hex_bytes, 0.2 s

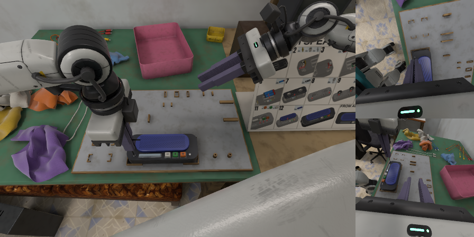R 72 329 365, -78 63 4, 3 -3 100, 26. L -124 398 205, 0 100 0, 0 0 100, 2. Base. Head -21 54. Camera 515, 0 81 59, 100 0 0

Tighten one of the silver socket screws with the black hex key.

800800800800800800CBE8007FF807802801BBBFFF800800800800800
